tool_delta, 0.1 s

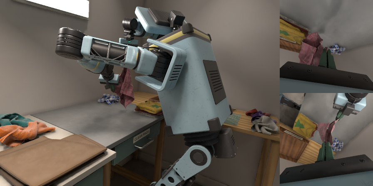R -81 11 1165, -4 99 15, -96 0 -27, 2. L -154 204 1105, 13 72 68, -98 0 18, 2. Base. Camera 1192, 1 19 98, 100 -7 0

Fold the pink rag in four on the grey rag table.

R499499503498501484501 L503504489503506504501 B500500500
